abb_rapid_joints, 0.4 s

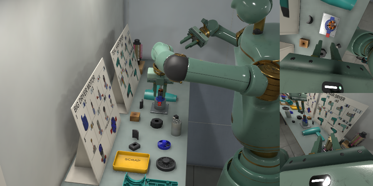R joints -28 48 59 115 -75 79 -110, 392 -436 200, 68 68 -26, 71 -54 45, 30. L joints 114 15 -104 99 -103 80 -29, 481 -14 113, 2 -18 -98, -100 -5 -1, 28. Torso joints 225. Base. Camera 384 1412 851, 11 -88 -46, -99 -14 3
T_ROB_R: MoveAbsJ [-27.8,47.9,59.0,114.7,-74.6,79.1,-110.4], vmax, fine, tool0;
T_ROB_R: g_MoveTo 29.7;
T_ROB_L: MoveAbsJ [114.5,15.4,-104.2,99.0,-102.8,79.5,-28.9], vmax, fine, tool0;
T_ROB_L: g_MoveTo 27.9;
Set_torso [224.9];
Set_base [0.0,0.0,0.0];

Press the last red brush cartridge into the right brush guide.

T_ROB_R: MoveAbsJ [-29.2,63.7,56.8,108.7,-78.9,83.7,-113.6], vmax, fine, tool0;
T_ROB_L: MoveAbsJ [116.5,19.2,-104.4,105.8,-110.8,77.9,-9.1], vmax, fine, tool0;
Set_base [0.0,0.1,0.0];
